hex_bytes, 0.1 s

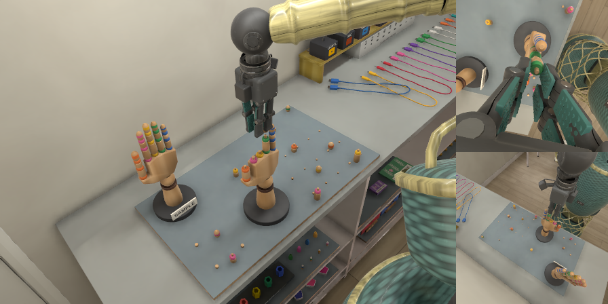R 14 557 670, 0 100 -1, 65 -1 -76, 16. Camera 892, -7 69 72, 99 11 0

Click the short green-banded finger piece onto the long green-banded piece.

8077FF81D800800800FFF
